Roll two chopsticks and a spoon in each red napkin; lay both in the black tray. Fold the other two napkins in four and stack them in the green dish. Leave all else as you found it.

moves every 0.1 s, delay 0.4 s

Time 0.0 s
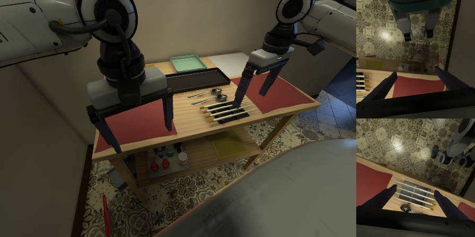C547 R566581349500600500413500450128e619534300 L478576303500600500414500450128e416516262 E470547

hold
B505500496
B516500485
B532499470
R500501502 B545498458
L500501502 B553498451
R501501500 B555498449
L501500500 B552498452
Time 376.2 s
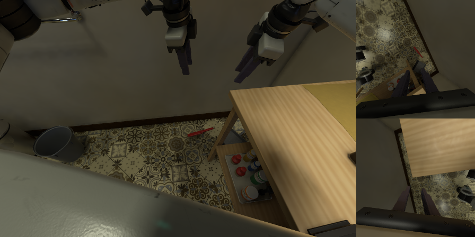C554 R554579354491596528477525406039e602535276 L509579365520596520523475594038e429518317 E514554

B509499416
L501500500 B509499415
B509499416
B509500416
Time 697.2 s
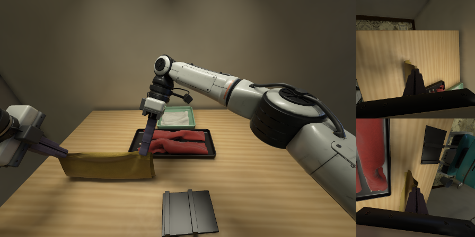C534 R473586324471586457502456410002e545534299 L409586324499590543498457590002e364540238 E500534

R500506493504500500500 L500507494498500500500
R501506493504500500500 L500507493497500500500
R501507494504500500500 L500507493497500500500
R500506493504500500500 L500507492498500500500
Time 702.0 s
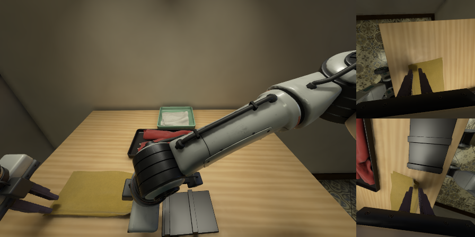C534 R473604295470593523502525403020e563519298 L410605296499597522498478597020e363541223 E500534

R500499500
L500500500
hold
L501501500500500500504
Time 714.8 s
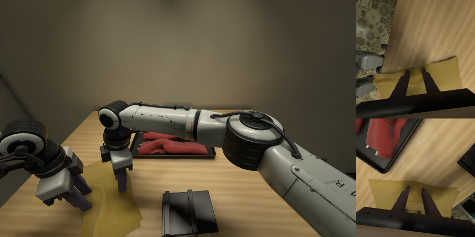C534 R451613315485598491551500414041e532543296 L430613302506600504452499588041e368545252 E500534

L500504500500500500490
L500505500500500500490
L500505500500500500490
R500504499
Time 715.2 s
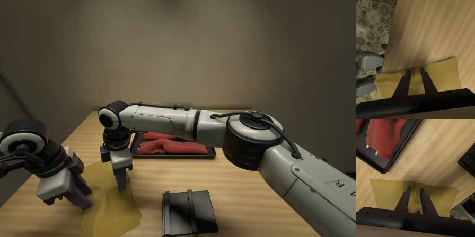C534 R451613315485598491551500414032e532543296 L430613303506600503452500588035e368545252 E500534

hold
R500504500500500500490 L499504500499500499494
hold
R499505501500500500503
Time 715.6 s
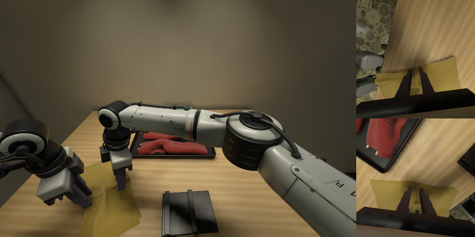C534 R451613315485598491551500414027e532543296 L430613303505600504452499588025e368545252 E500534

L500505499
R500504501500500500495 L500505499500500500492
R500504500
R500505500
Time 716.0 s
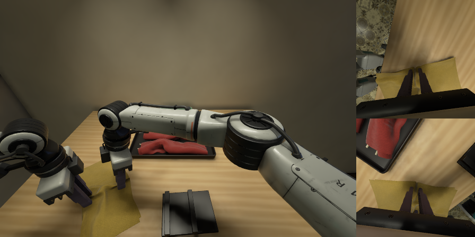C534 R451613315484598491551500414018e532543296 L430613303506600504452500588020e368545252 E500534

hold
hold
hold
R500506500500499500493 L499505499499500500495
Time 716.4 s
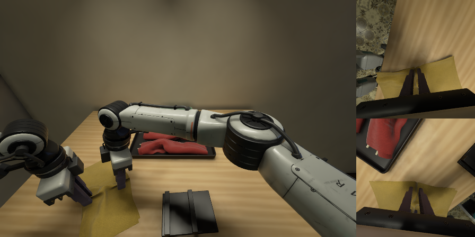C534 R451613315484598491551501414014e532543296 L430613303506600504452499588013e368545252 E500534

R500505500500499500493
L500506499499500500495
hold
L500505499
R500506500
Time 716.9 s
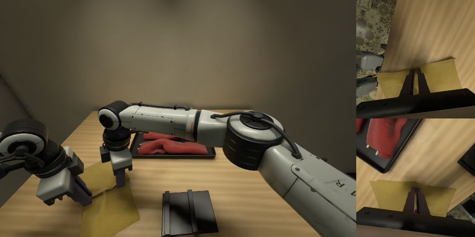C534 R451613315484598491551501414007e532543296 L430613303506600504452499588013e368545252 E500534

hold
hold
R500505500
hold
hold
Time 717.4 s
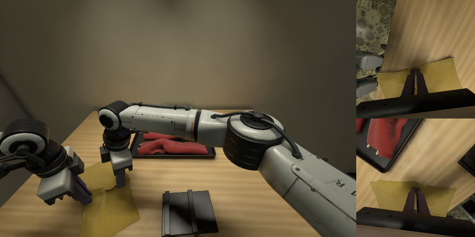C534 R451613315484598492552501414007e532543296 L430613303505600504453499588007e368545253 E500534

R500506500
hold
hold
R500505500
hold
hold
R500506500
hold
hold
R500505500
hold
hold
R500506500
hold
hold
R500505500
hold
hold
R500506500
hold
hold
R500505500
hold
hold
R500506500
hold
hold
R500505500
hold
hold
R500506500
hold
hold
R500505500
hold
hold
R500506500
hold
hold
R500505500
hold
hold
R500506500
hold
hold
R500505500
hold
hold
hold
R500505500499500500507
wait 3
R500505499500500499508
hold
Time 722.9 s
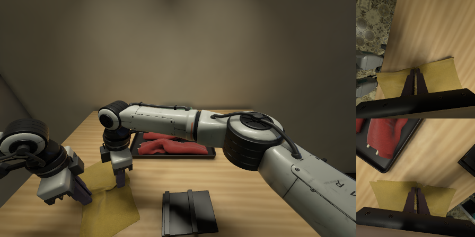C534 R451613315484598491552501414007e532543296 L430613303505600504453499588007e368545253 E500534

hold
hold
R500504499500500500509
hold
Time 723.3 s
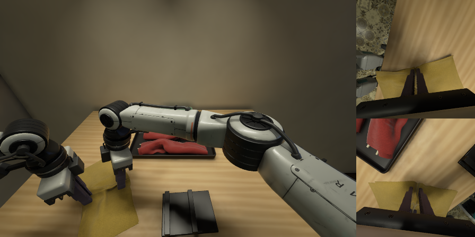C534 R451613315484598491551501414021e532543296 L430613303505600504453499588007e368545253 E500534

hold
hold
R500505500499500500509
hold
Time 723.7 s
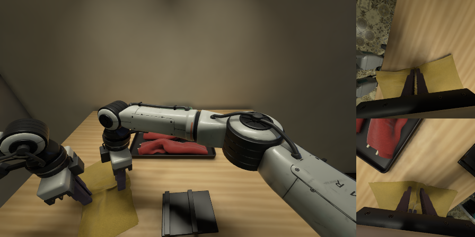C534 R451613315484598492551501414029e532543296 L430613303505600504453499588007e368545253 E500534

hold
R501504499
hold
R500505500
R500505500500500500503
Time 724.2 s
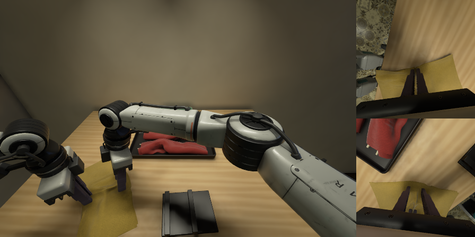C534 R451613315484598491551500414037e532543296 L430613303505600504453499588007e368545253 E500534

hold
hold
hold
hold
hold
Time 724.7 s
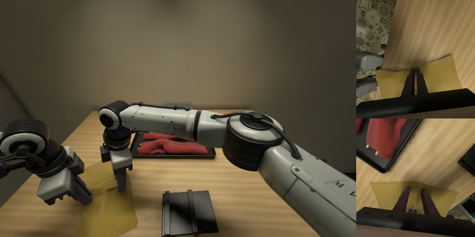C534 R451613315484598491551501414037e532543296 L430613303505600504453499588007e368545253 E500534

R501503499500499499500
R501500499500499499503
R501494500
R501488501500500499509
R501486501
R500487500500500500503
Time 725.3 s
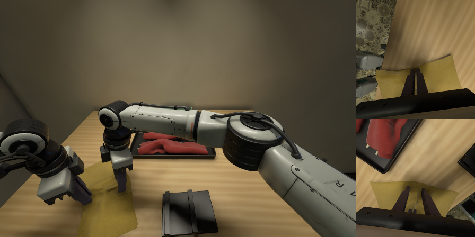C534 R451613315485598491552500414040e532543296 L430613303505600504453499588007e368545252 E500534

R500490500 L500503499500500498500
R500493500 L501502499
L502498500500500497500
L503494501501500496500
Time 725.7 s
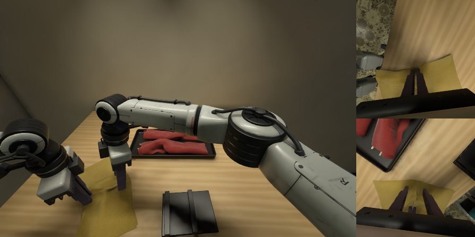C534 R452607315485599491552500414052e532540296 L430613303505600504453499588007e368545252 E500534

L503492502502500495495
L504491502502500495500
L505492503502500495500
L507494504502500496500
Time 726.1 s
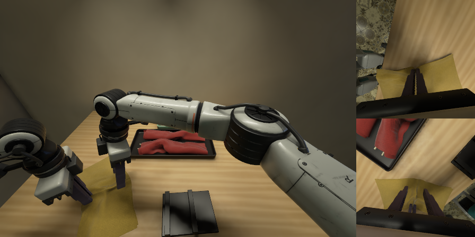C534 R452605315485598491552500414052e533539296 L431612303510599505452500588006e367544250 E500534

L505497503502500497500
L503498502
L501499501500500499500
hold
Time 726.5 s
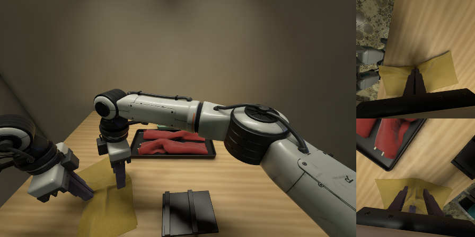C534 R452606315485598491552500414052e533539296 L433609304516598508453501588002e366544248 E500534

hold
hold
hold
L501499500
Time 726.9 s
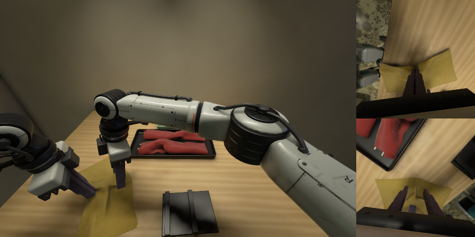C534 R452606315485598491552500414052e533539296 L434608305518598509453501588002e366544247 E500534

R500499501499500501503 L501497500
R500498501 L501493500501500500500
R500498501499500502505 L501491500
R500498500498500503500 L501490500
R500498500498500503500 L502489501
R500498500499500503500 L502489501500500499500
R500497500499500503504 L501489500
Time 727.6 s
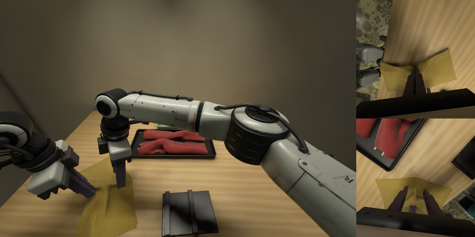C534 R452605315484598490552500414057e533540296 L434606305518598509453500588002e366543247 E500534

R500497501498500502500 L501489500501500500500
R500498500498500502500 L501490501
R500499499499500502500 L501493500
L501495500
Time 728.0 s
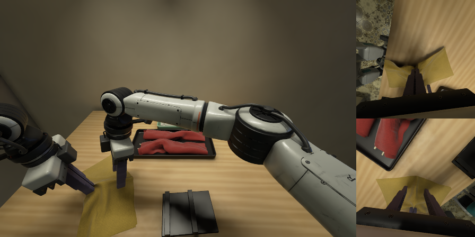C534 R452604315480597488552500414057e535540297 L435602305519598509453501588002e367543248 E500534

hold
hold
hold
hold
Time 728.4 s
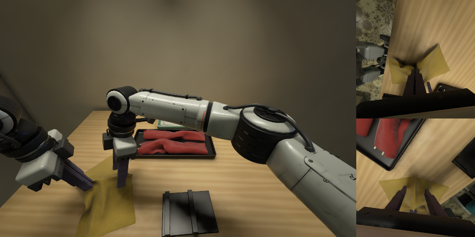C534 R452603315477596486552500414061e537541298 L435598305519598510453500588002e367542248 E500534

R500499501499500501500 L500499500500499499500
R500497501498500502503 L500498501501499499500
R501494501497500504500 L501495501501500498500
R502492501497500506504 L501493501501500498500
R501492501497500507500 L501492501501500497500
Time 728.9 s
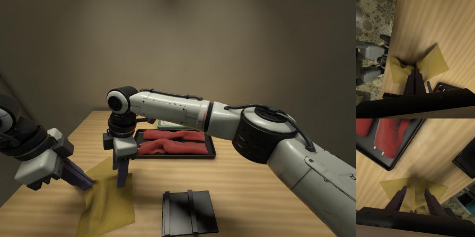C534 R452603315477596486552500414061e538541298 L435597305519598510453500588002e367542249 E500534

R501492500496500507500 L501492501502500497500
R501492500495500507500 L501492501502500497500
R501491501496500507504 L502492501501500497500
R502491501496500506500 L502492501501500498500
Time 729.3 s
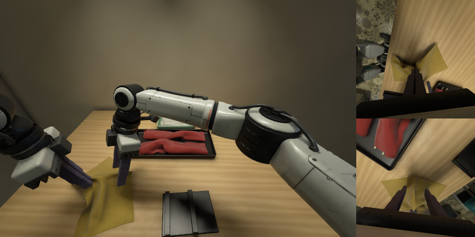C534 R452600316470594482552500414065e542543299 L435595305522597512452500588002e366541247 E500534

R501492501496500506500 L501492501501500498500
R501494501497500505500e509502501 L501495501501500498500
R500496500498500503500e504499501 L501497501
hold
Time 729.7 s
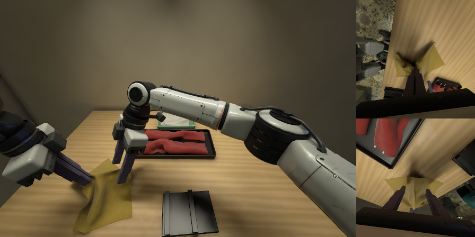C534 R453597316460589476552500414069e547545300 L436591306526596514452500588002e366541245 E500534

hold
hold
L500500500
hold
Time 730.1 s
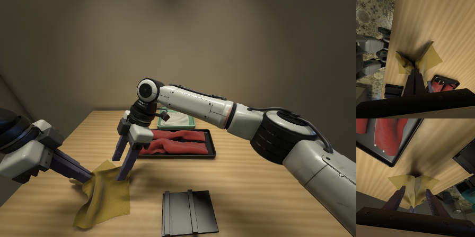C534 R453594316455585473552500414069e549545300 L436589306528595515452500588002e365541244 E500534

hold
hold
hold
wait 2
R500500500500500501500 L500500500499500501500
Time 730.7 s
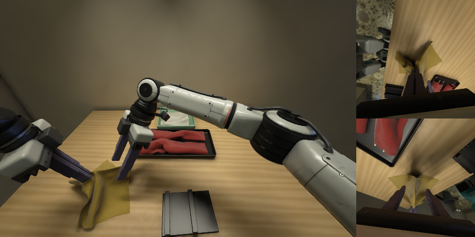C534 R453594316455585473552500414069e549545300 L436589306528595515452500588002e365540244 E500534

R500501500 L500500500498500504500
R500502500499500502500 L500499500496501507500
R499503499498500503500 L500499500495501510500e509490524
R499502499 L502500500495502509500e510475521
R499502499499500502500 L501500500497501507500e509466512
R499502499499500502500 L500499500497500506500e508465507
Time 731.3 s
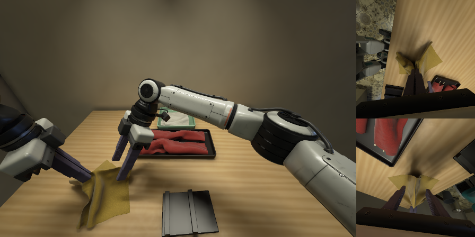C534 R453595316454584472552500414069e550546300 L436589306523597512452500588002e367540249 E500534

R499502499499500502500 L499499499497500506500e511465507
R499502499499500502500 L499499500496501508500e516460510
R499502499499500502500 L499499500495501510500e522460515
R499502499499500502500 L499499500496501509500e520471514
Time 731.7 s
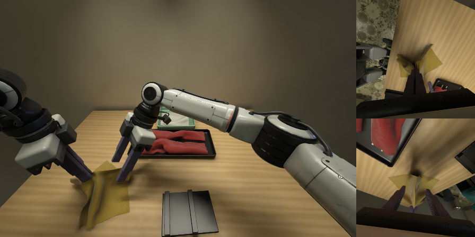C534 R452596316451582470552500414069e551549300 L437589306511599506454500589002e371528255 E500534

L499500500497501506500
R499501500
Le503496501
R500500500
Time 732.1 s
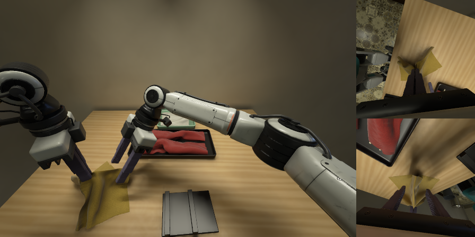C534 R452597315449580469552500414069e552550300 L436588306500600500455500589002e377515259 E500534

R500500500500500501500
R500500500
hold
hold
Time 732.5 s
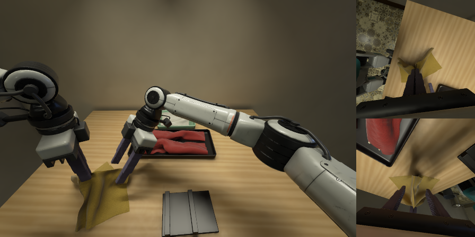C534 R452597315448580469552500414069e552551300 L436588306496600498455500590002e380510262 E500534

R499501500
R498504499499500500500
R496507498499501501500
R495510497499501502497
R494512497
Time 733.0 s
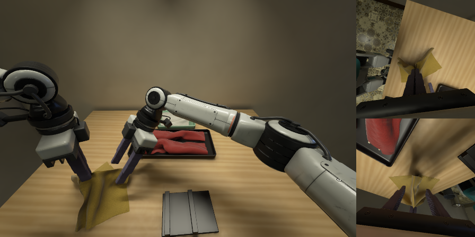C534 R452597315448579469552501414069e552551300 L436588306496600498455500590002e380511262 E500534

R494512497499500502500
R495509497
R497506498499501501500
hold
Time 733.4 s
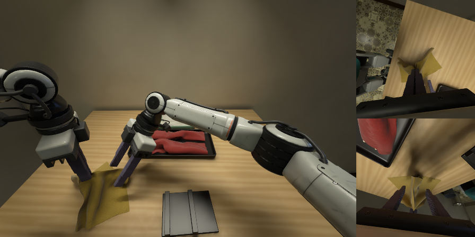C534 R449601314446578468551500414069e552554300 L436588306496600498455500590002e380511262 E500534

hold
hold
R500500500500500500488
hold
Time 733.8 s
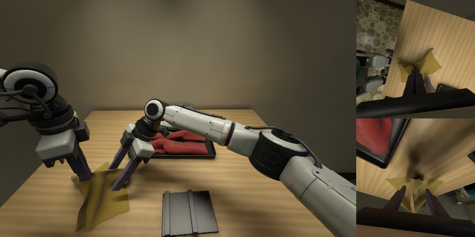C534 R448604313444577468550500414066e551557299 L436588306496600498455500590002e380511262 E500534

hold
hold
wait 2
R500500500500500500488
hold
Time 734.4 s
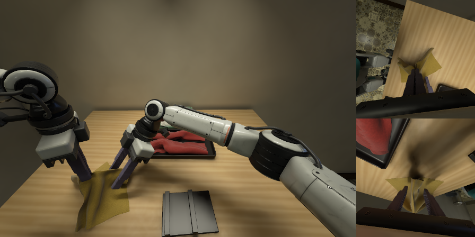C534 R448604313444577468550500413054e551557299 L436588306496600498455500590002e380511262 E500534

hold
hold
R500500500500500500489
hold
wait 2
